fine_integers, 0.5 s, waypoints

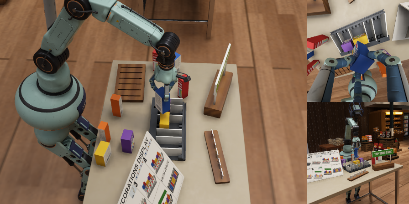R 478 -149 239, -5 1 -100, -77 -64 3, 42, tips 0 -16 145, 31 18 146, -31 18 146. Base. Camera 537 -1206 1389, -7 65 -75, 100 7 -2
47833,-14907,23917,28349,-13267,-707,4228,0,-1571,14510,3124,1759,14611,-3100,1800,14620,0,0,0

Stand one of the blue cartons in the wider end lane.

49370,-26212,19543,23174,-20696,-754,2729,0,-1173,14407,1624,1458,14211,-1623,1347,14219,3,-1,0
